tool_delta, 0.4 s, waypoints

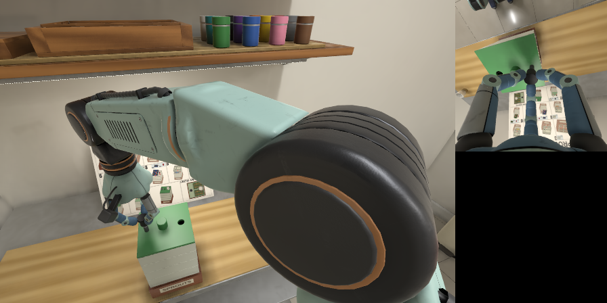R -200 396 317, 2 100 2, -89 1 46, 20, tips 0 -19 147, 16 9 146, -15 9 147. Base. Head -16 34. Camera 662, 0 56 83, 100 0 0

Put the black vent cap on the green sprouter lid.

R501501523502500500485t500507497i495496497m507494496 B500500500
